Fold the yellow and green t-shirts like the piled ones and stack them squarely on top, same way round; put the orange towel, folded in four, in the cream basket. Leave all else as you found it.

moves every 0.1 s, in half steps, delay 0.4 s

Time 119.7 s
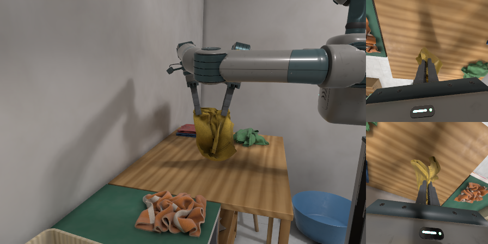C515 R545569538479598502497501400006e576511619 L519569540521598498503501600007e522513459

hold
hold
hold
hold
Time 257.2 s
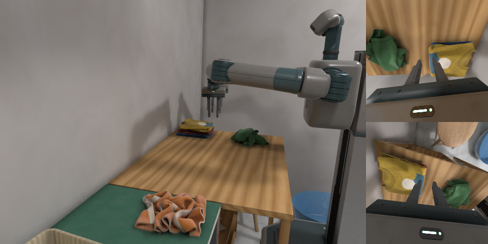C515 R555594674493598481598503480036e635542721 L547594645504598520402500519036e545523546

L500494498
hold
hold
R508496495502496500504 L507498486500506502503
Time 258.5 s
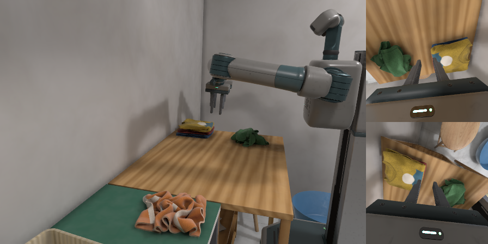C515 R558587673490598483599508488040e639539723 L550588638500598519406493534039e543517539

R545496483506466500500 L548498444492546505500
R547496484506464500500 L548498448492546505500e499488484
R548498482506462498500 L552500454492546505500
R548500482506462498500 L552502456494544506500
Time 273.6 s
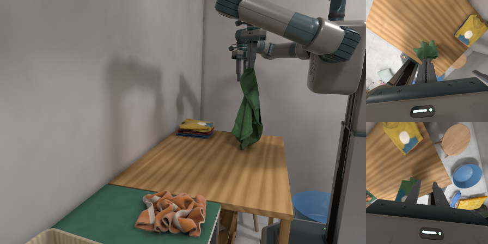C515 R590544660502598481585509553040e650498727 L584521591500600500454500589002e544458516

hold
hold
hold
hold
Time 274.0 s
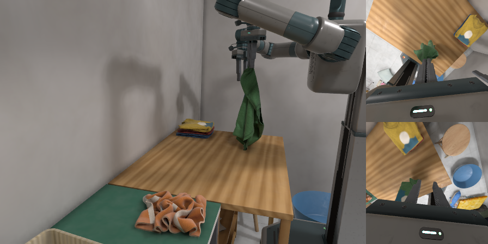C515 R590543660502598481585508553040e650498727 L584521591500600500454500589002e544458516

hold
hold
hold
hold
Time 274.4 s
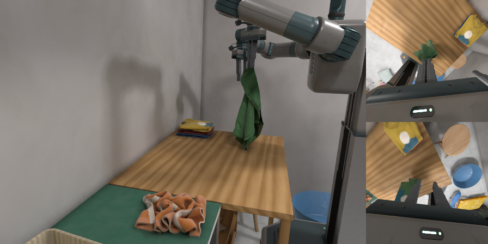C515 R590543660502598482585508553040e650498727 L584521591500600500454500589002e544458516

hold
hold
hold
hold
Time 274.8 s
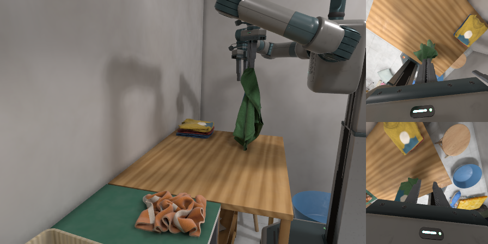C515 R590543660502598481585509553040e650498727 L584521591500600500454500589002e544458516

hold
hold
hold
hold
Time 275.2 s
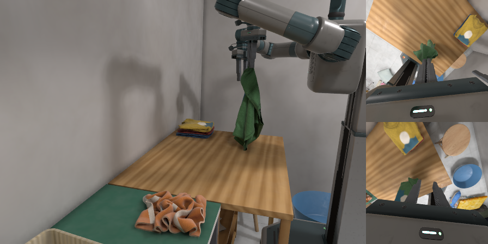C515 R590543660502598481585509553040e650498727 L584521591500600500454500589002e544458516

hold
hold
hold
hold
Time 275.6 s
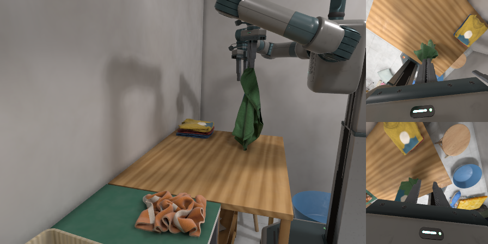C515 R590543660502598481585509553040e650498727 L584521591500600500454500589002e544458516

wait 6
R500504494494504502500 L500494496500506500500
R499510490488510503500 L498490496500514500500
R497518486480516504500 L494484496500524500500
R495526482474522504500 L492480493500534500500
R494530477468524504500 L490476493500538500500
R492534475466526503500 L490474493500542500500
R492534475464526503500 L488474493500542500500
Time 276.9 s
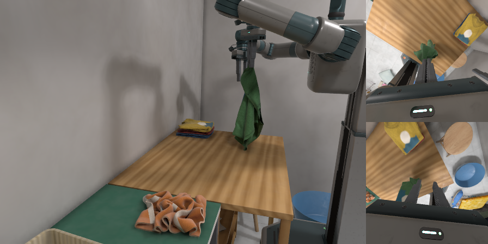C515 R589544659500597478586511550040e651499728 L584520591500600500458500591002e544458516

R492534477464526503500 L489476491500542500500
R492534475464524501500 L489476491500542502500e498502494
R492534475464524501500 L489476491500542502500
R492534475462524499500 L488474493500542502500
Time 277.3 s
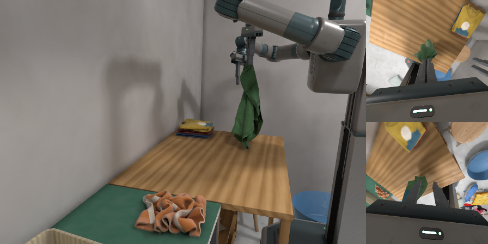C515 R588550656495592462591520536040e659503729 L582517591500600500478500597002e544459515

R492534475462522499500 L490474493500540500500
R492534477462522497500 L490474493500540500500e503492492
R492534477462520497500 L488474493500540500500e507478486
R492534477460520495500 L488474493500542500500e507476486
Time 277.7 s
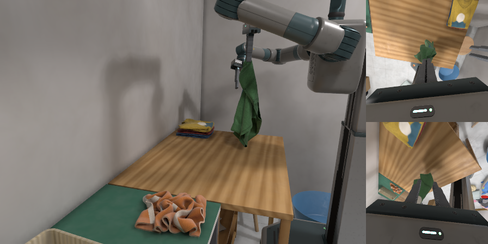C515 R587555653488583445595526518040e668507730 L580513590500600500501500600002e544460514

R494532475460520495500 L491474491500542500500e505486490
R492534477460520493500 L491476491500542500500e507484492
R492534477460518493500 L488476493500542500500e509478487
R490534477460516493500 L488474493500542500500e507480488
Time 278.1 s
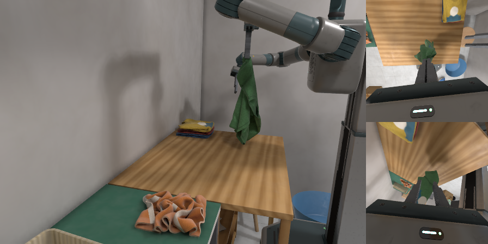C515 R585561649482569430597526501040e675512731 L578509589500600500523500597002e544459513

R492534475461514491500 L488474493500542500500e505488492
R492534477461514491500 L491474491500542500500e505488492
R492534477459514491500 L490474493500542500500e509480489
R492534477459512491500 L490474493500542502500e507482490
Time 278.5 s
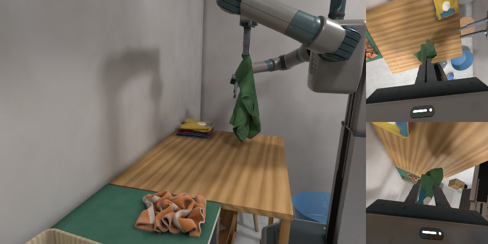C515 R584567646477553419597521486040e678517730 L576505588500600500545500589002e545455511

R492534477459510489500 L490474493500540502500e504490494
R494528479465508491500 L492478493500534500500e502494494
R493522483473506492500 L492484493500528500500e502494494
R497512488 Le502492494
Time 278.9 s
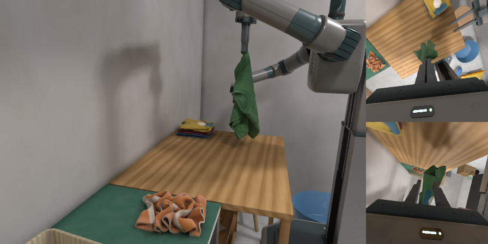C515 R582573642473535410596511475040e679525728 L574502588500600500565500576002e546452509

R499506492492502497500 L498494496
hold
hold
hold
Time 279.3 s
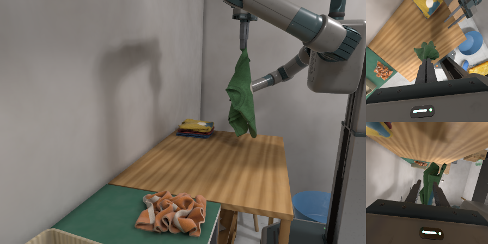C515 R581577640470520407595502470040e678535724 L572499587500600500577500564002e547450508

L502498496
hold
hold
hold
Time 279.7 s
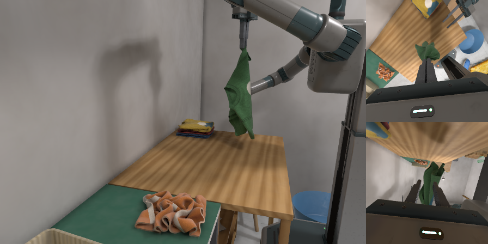C515 R581578639470517406595500469040e678536723 L572498587500600500579500561002e548449508

hold
hold
hold
hold
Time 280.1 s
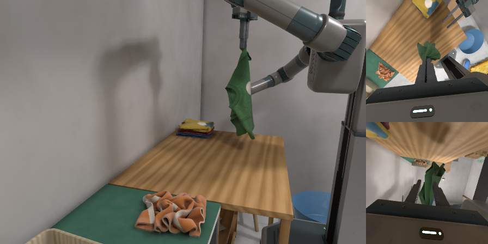C515 R581578639470517406595500469040e678536723 L572498587500600500579500561002e548449508

hold
hold
hold
hold
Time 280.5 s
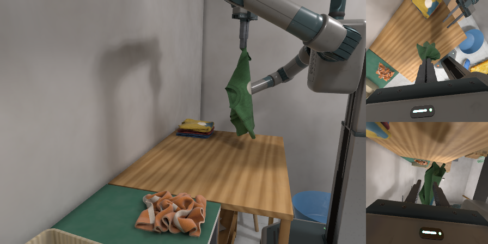C515 R581578639470517406595500469040e678536723 L572498587500600500579500561002e548449508

hold
hold
hold
hold
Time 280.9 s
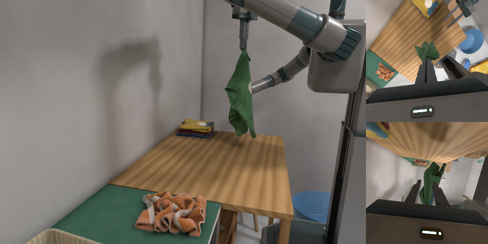C515 R581578639470517406595500469040e678536723 L572498587500600500579500561002e548449508

hold
hold
hold
hold
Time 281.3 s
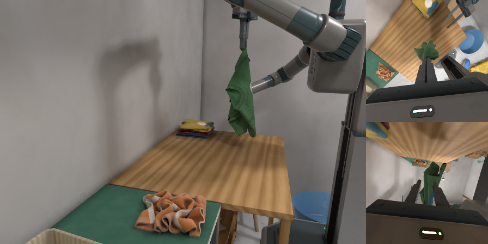C515 R581578639470517406595500469040e678536723 L572498587500600500579500561002e548449508

hold
hold
hold
hold
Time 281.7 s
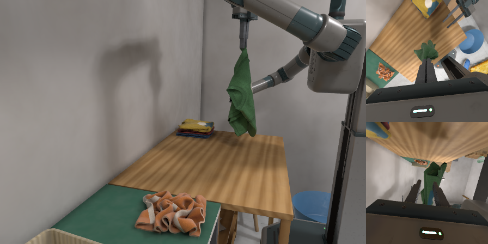C515 R581578639470517406595500469040e678536723 L572498587500600500579500561002e548449508

hold
hold
hold
hold
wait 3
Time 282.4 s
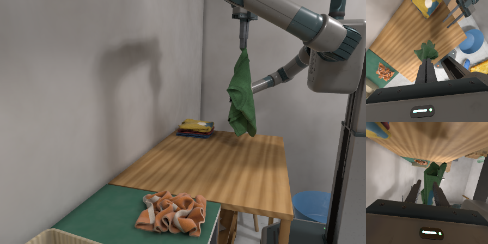C515 R581578639470517406595500469040e678536723 L572498587500600500579500561002e548449508

hold
hold
hold
hold
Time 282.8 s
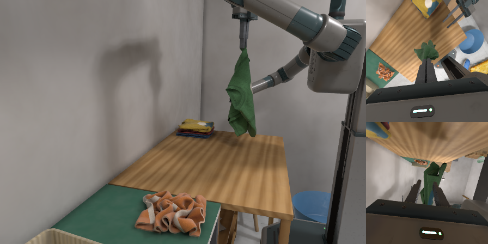C515 R581578639470517406595500469040e678536723 L572498587500600500579500561002e548449508

hold
hold
hold
hold
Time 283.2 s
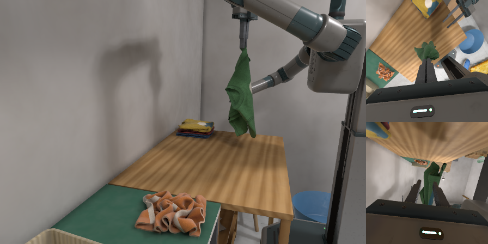C515 R581578639470517406595500469040e678536723 L572498587500600500579500561002e548449508

hold
hold
hold
hold
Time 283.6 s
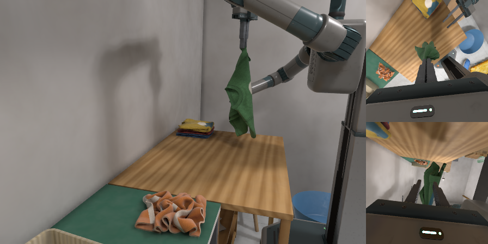C515 R581578639470517406595500469040e678536723 L572498587500600500579500561002e548449508

hold
L502498498500494500500
L500498498500488500500
L500498498500476500500
L500498498502468500500
L500498498502462500500
L500498496502460500500
L500498496500458500500
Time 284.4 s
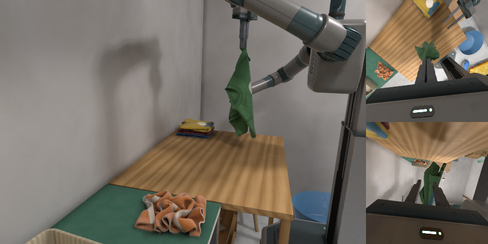C515 R581578639470517406595500469040e678536723 L572498587500600500577500564002e548449508

L498498496500458500500e508484495
L498498498500458500500
L500498498500458500500
L500498498500458498500
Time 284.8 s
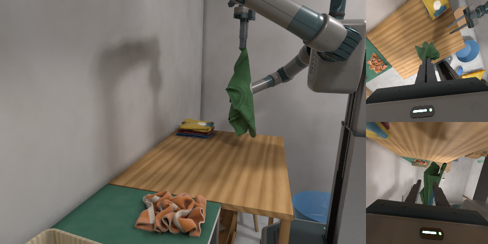C515 R581578639470517406595500469040e678536723 L572498587500600500562500578002e549447507

L500498498500458498500
L498498498502458500500
L498498498502458500500e510482495
L500498498500458500500
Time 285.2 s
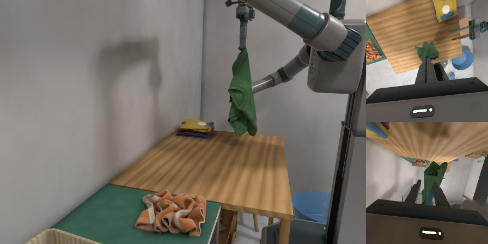C515 R581578639470517406595500469040e678536723 L571498587500600500542500591002e550445506

L500496496500458500500
L500498498500458500500
L500498498500458500500
L498498496500458500500
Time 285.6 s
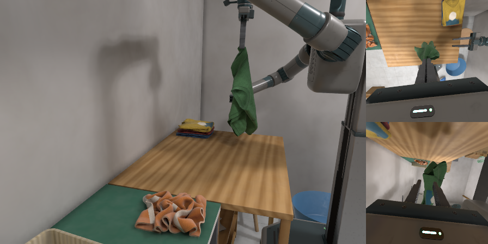C515 R581578639470517406595500469040e678536723 L571498587500600500520500598002e551442505

L498498496500458500500
L500498498502458500500
L500498498502458500500
L500498498500458500500e512482497
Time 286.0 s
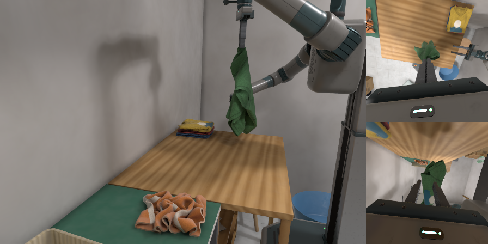C515 R581578639470517406595500469040e678536723 L571498588500600500496500600002e553439505

L500498498500458500500
L500498498500458500500
L500498498500458500500
L498498496500458500500
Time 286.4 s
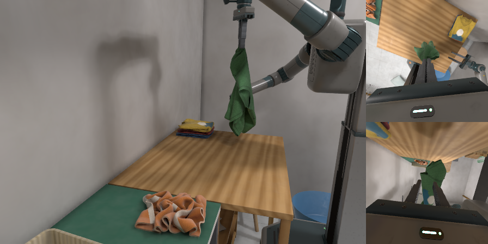C515 R581578639470517406595500469040e678536723 L570498588500600500473500596002e554437504

L498498496500458500500
L500498498502458500500
L500498498502458500500
L500498498500458500500e512482501
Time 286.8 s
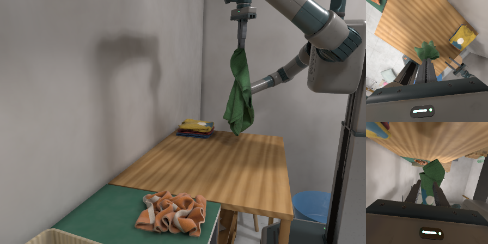C515 R581578639470517406595500469040e678537723 L570498588500600500454500589002e556434503

L500498498500458500500
L500498498500458500500
L498498498500458500500
L498498498500458500500
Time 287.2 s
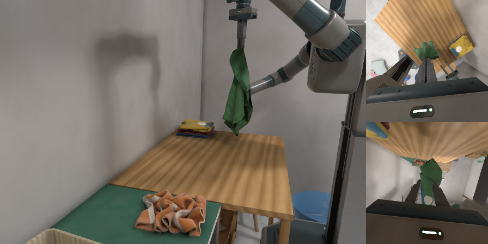C515 R581578639470517406595500469040e678537723 L569498588500600500433500574002e558432503

L498498498500458500500
L500498498502458500500
L500498498502458500500e514482501
L500498496500458500500
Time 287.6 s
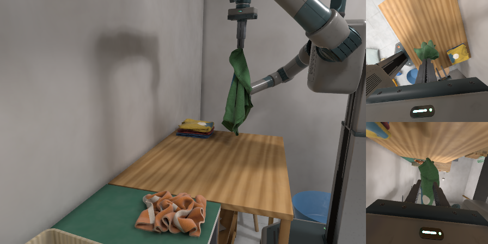C515 R581578639470517406595500469040e678536723 L569498588500600500419500559002e560429503

L500498496500458500500
L500498498500458500500
L498498498500458500500
L498498498500458500500
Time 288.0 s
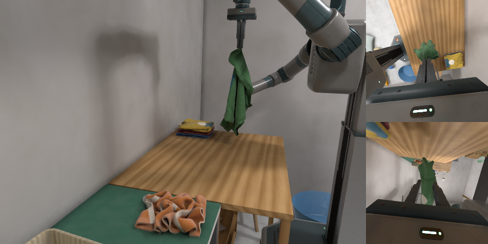C515 R581578639470517406595500469040e678536723 L569498588500600500406500535002e562427503

L498498498500458500500
L500496498500458500500
L500498498500458500500e518482503
L500498498500458500500
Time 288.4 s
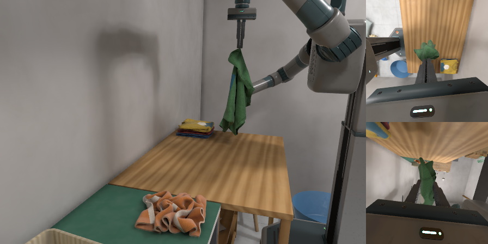C515 R581578639470517406595500469040e678536723 L568498588500600500401500515002e564424503

L500498498500458500500
L500498498502458500500
L498498496500458500500
L500498496500458500500
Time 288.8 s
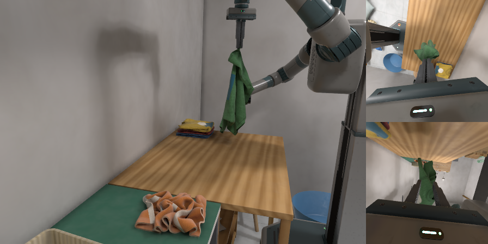C515 R581578639470517406595500469040e678536723 L568498588500600500401500489002e566421503

L500498498500460500500
L500498498500464500500
L500498498500472500500
L500498496500482500500
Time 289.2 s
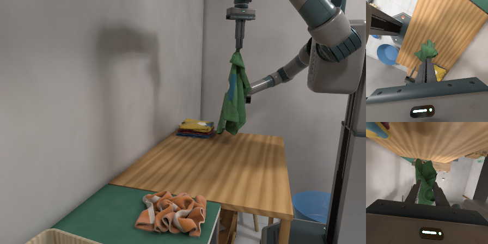C515 R581578639470517406595500469040e678537723 L567498589501600500406501466002e569419503

hold
hold
hold
hold
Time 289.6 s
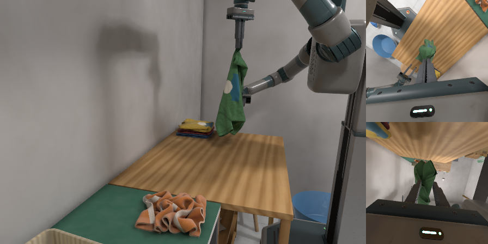C515 R581578639470517406595500469040e678537723 L567498589501600500413501450002e571417504

hold
hold
hold
hold
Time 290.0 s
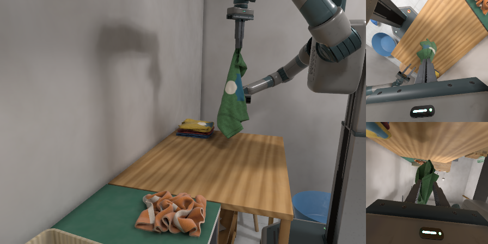C515 R581578639470517406595500469040e678537723 L567498589501600500415501447002e572416504

L502498496
hold
hold
hold
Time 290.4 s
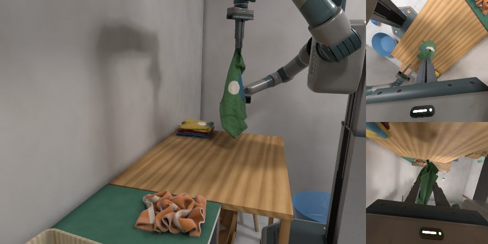C515 R581578639470517406595500469040e678537723 L567498589501600500415501447002e572416504

L502498496
hold
hold
hold
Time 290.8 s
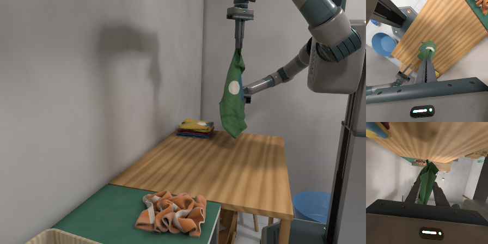C515 R581578639470517406595500469040e678537723 L567498588501600500415501447002e572416504

hold
hold
hold
hold
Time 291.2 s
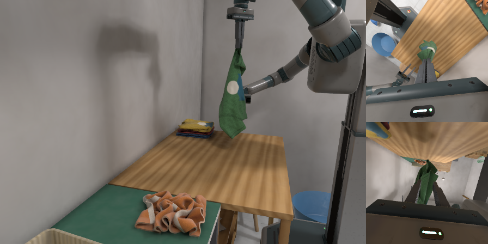C515 R581578639470517406595500469040e678537723 L567498588501600500415501447002e572416504

hold
hold
hold
hold
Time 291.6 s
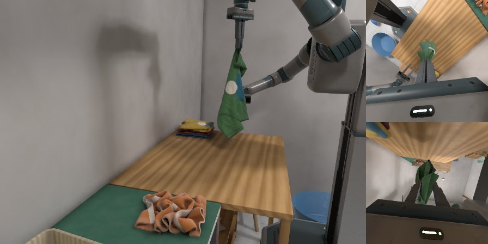C515 R581578639470517406595500469040e678537723 L567498588501600500415501447002e572416504

hold
hold
hold
hold
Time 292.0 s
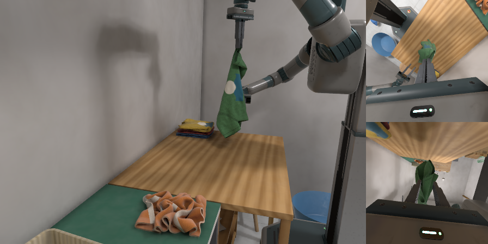C515 R581578639470517406595500469040e678537723 L567498588501600500415501447002e572416504

hold
hold
hold
hold
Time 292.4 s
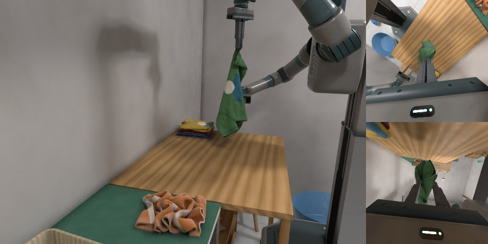C515 R581578639470517406595500469040e678537723 L567498588501600500415501447002e572416504

hold
hold
hold
hold
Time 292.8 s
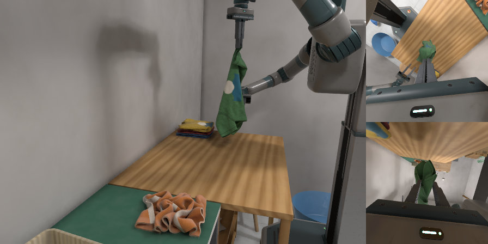C515 R581578639470517406595500469040e678537723 L567498588501600500415501447002e572416504

hold
hold
hold
hold
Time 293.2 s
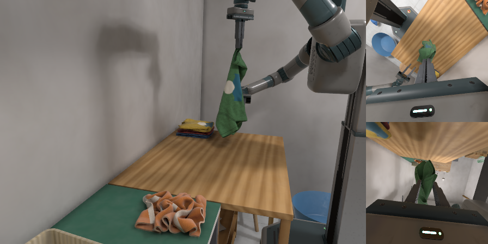C515 R581578639470517406595500469040e678537723 L567498588501600500415501447002e572416504

hold
hold
hold
hold
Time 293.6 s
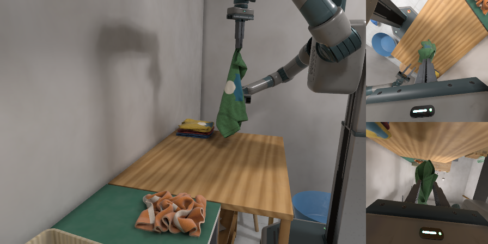C515 R581578639470517406595500469040e678537723 L567498588501600500415501447002e572416504

hold
hold
hold
hold
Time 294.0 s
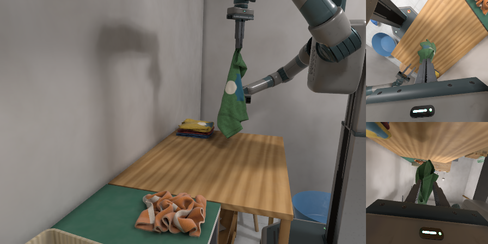C515 R581578639470517406595500469040e678537723 L567498588501600500415501447002e572416504

hold
hold
hold
hold
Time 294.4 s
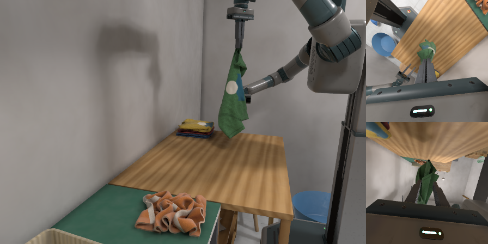C515 R581578639470517406595500469040e678537723 L567498588501600500415501447002e572416504

hold
hold
hold
hold
